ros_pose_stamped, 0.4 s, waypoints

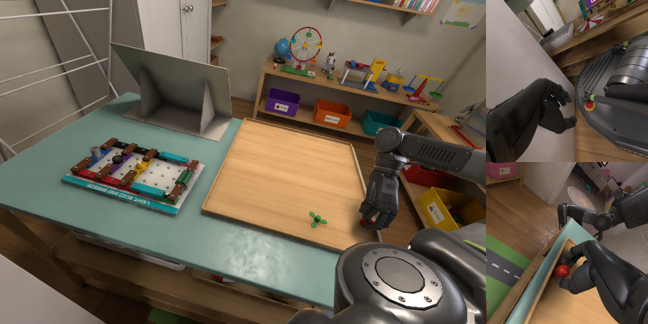R 82 -592 792, 0 0 -100, -55 84 0, 26, tips 15 26 125, 24 67 125, 6 68 125, -10 40 66, -21 39 60. L 23 255 439, 5 -16 -99, -84 53 -13, 31, tips 15 -23 124, 21 -70 126, 4 -70 125, -12 -71 122, -28 -73 109. Base. Head -45 34. Camera 151 -64 1244, 47 -58 -66, -69 -71 14
right_pose: {position: {x: 0.0816, y: -0.5921, z: 0.7918}, orientation: {x: -0.287, y: 0.958, z: 0.001, w: 0.003}}
right_gripper: {position: 0.0261}
right_thumb: {thumb_x: 0.0148, thumb_y: 0.0261, thumb_z: 0.1247}
right_index: {index_x: 0.0241, index_y: 0.0668, index_z: 0.1254}
right_middle: {middle_x: 0.0063, middle_y: 0.0676, middle_z: 0.1251}
right_ring: {ring_x: -0.0098, ring_y: 0.0404, ring_z: 0.0662}
right_little: {little_x: -0.0214, little_y: 0.0388, little_z: 0.0595}
left_pose: {position: {x: 0.0230, y: 0.2550, z: 0.4394}, orientation: {x: 0.478, y: -0.874, z: 0.084, w: 0.019}}
left_gripper: {position: 0.0312}
left_thumb: {thumb_x: 0.0152, thumb_y: -0.0235, thumb_z: 0.1244}
left_index: {index_x: 0.0209, index_y: -0.0696, index_z: 0.1256}
left_middle: {middle_x: 0.0041, middle_y: -0.0697, middle_z: 0.1254}
left_ring: {ring_x: -0.0124, ring_y: -0.0705, ring_z: 0.1216}
left_little: {little_x: -0.0278, little_y: -0.0726, little_z: 0.1092}
base: {forward: 0.0000, left: 0.0000, turn_left: 0.000}
head: {pan: -0.785, tilt: 0.594}

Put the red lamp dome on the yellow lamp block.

right_pose: {position: {x: 0.0814, y: -0.5921, z: 0.7919}, orientation: {x: -0.287, y: 0.958, z: 0.001, w: 0.003}}
right_gripper: {position: 0.0084}
right_thumb: {thumb_x: 0.0157, thumb_y: 0.0349, thumb_z: 0.1231}
right_index: {index_x: 0.0234, index_y: 0.0623, index_z: 0.1247}
right_middle: {middle_x: 0.0063, middle_y: 0.0635, middle_z: 0.1245}
right_ring: {ring_x: -0.0098, ring_y: 0.0404, ring_z: 0.0652}
right_little: {little_x: -0.0214, little_y: 0.0393, little_z: 0.0591}
left_pose: {position: {x: 0.0229, y: 0.2549, z: 0.4394}, orientation: {x: 0.478, y: -0.874, z: 0.085, w: 0.020}}
left_gripper: {position: 0.0310}
left_thumb: {thumb_x: 0.0153, thumb_y: -0.0232, thumb_z: 0.1245}
left_index: {index_x: 0.0209, index_y: -0.0698, index_z: 0.1256}
left_middle: {middle_x: 0.0041, middle_y: -0.0699, middle_z: 0.1254}
left_little: {little_x: -0.0276, little_y: -0.0731, little_z: 0.1091}
base: {forward: 0.0001, left: 0.0002, turn_left: 0.000}
